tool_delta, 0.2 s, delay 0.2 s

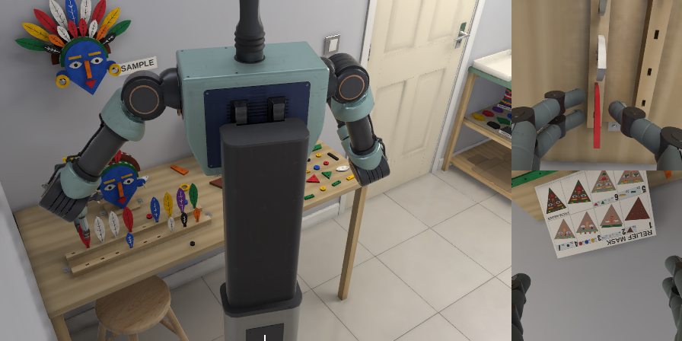R 127 753 1524, -35 60 72, -93 -12 -35, 126, tips 0 -75 146, 12 74 147, -12 74 147. L -554 1099 1173, 0 100 0, 53 0 -85, 22, tips 0 20 145, 12 -19 146, -12 -19 146. Base. Camera 1979, 1 58 81, 100 -1 0

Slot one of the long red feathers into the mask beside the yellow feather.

R500500500i500500500m500500500 L499499500500500500501t500499500i500500500m500500500 B500500500
